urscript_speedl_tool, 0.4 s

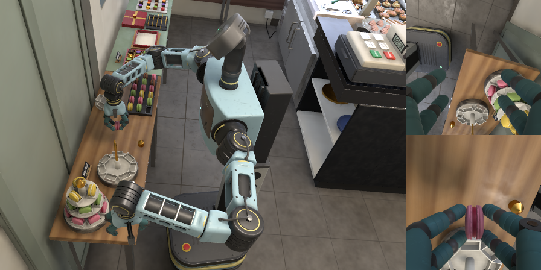R -249 1084 1038, 1 100 0, 98 -1 21, 18, tips 18 -16 131, 19 18 131, -19 16 131, -19 -15 131. L -120 962 509, -6 98 20, -96 0 -28, 63, tips 19 40 131, 19 -40 131, -19 -40 131, -19 40 131. Base. Camera 1203, 8 73 68, 99 -11 0

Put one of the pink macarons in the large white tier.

speedl(in_tool([-0.227, -0.169, 0.019, 0.00, 0.00, -0.29]), a=5) # right
rq_move(248) # right
set_thumb([0.000, 0.000, 0.000]) # right
set_index([0.000, 0.000, 0.000]) # right
set_middle([0.000, 0.000, 0.000]) # right
set_ring([0.000, 0.000, 0.000]) # right
speedl(in_tool([0.001, 0.000, 0.000, 0.00, 0.00, 0.00]), a=5) # left
rq_move(110) # left
set_thumb([0.000, 0.000, 0.000]) # left
set_index([0.000, 0.000, 0.000]) # left
set_middle([0.000, 0.000, 0.000]) # left
set_ring([0.000, 0.000, 0.000]) # left
set_base([0.000, 0.000, 0.000])
